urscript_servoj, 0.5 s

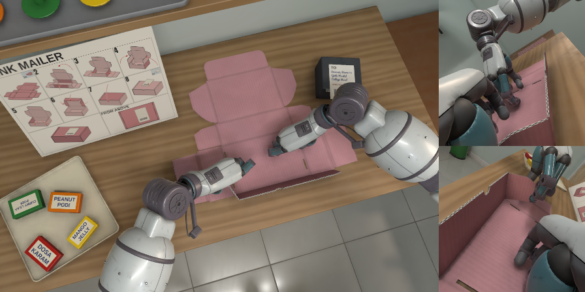R joints 94 29 -57 75 92 -78 -53, 824 -73 10, 0 0 -100, 1 100 0, 35, tips 23 20 140, 23 96 142, 9 54 93. L joints 89 47 -58 93 106 -53 -46, 787 115 53, 11 -32 -94, -27 90 -34, 36, tips 24 -19 140, 23 -96 141, 8 -54 93. Torso joints 383. Camera 619 225 1007, 26 -10 -96, -29 -96 2
servoj([1.6399, 0.5140, -0.9927, 1.3104, 1.6025, -1.3698, -0.9333]) # right
rq_move(180) # right
set_thumb([0.023, 0.020, 0.140]) # right
set_index([0.023, 0.096, 0.142]) # right
set_middle([0.009, 0.054, 0.093]) # right
servoj([1.5503, 0.8183, -1.0095, 1.6148, 1.8460, -0.9212, -0.8052]) # left
rq_move(179) # left
set_thumb([0.024, -0.019, 0.140]) # left
set_index([0.023, -0.096, 0.141]) # left
set_middle([0.008, -0.054, 0.093]) # left
set_torso([0.383])

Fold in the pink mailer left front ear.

servoj([1.6382, 0.5090, -1.0107, 1.3018, 1.5839, -1.3747, -0.9368]) # right
rq_move(176) # right
set_index([0.023, 0.099, 0.144]) # right
servoj([1.6654, 0.6156, -1.0885, 1.4527, 1.9164, -1.2842, -1.0883]) # left
rq_move(180) # left
set_thumb([0.023, -0.020, 0.139]) # left
set_index([0.022, -0.097, 0.142]) # left
set_middle([0.008, -0.055, 0.093]) # left
